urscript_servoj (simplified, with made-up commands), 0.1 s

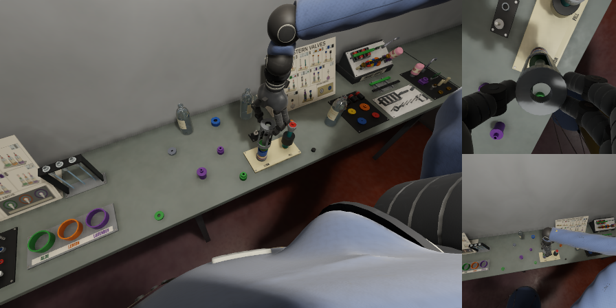R joints 108 57 -126 124 -68 -4 -50, 591 -358 251, 0 -1 -100, -92 -40 1, 48, tips 0 -35 176, 15 36 178, -15 35 178. Torso joints 909. Base. Head -21 57. Camera 123 -33 891, 51 -19 -84, -36 -93 0
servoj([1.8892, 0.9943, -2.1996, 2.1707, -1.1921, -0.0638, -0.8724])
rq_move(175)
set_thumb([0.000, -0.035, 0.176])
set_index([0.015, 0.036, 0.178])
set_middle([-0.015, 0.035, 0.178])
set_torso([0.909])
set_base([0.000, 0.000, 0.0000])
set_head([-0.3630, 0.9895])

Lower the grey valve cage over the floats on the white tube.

servoj([1.8404, 0.9977, -2.1821, 2.1604, -1.1821, -0.1013, -0.8832])
rq_move(200)
set_thumb([0.000, -0.012, 0.169])
set_index([0.015, 0.018, 0.174])
set_middle([-0.015, 0.017, 0.174])
set_torso([0.906])
set_base([0.000, 0.000, 0.0001])
set_head([-0.3602, 0.9888])
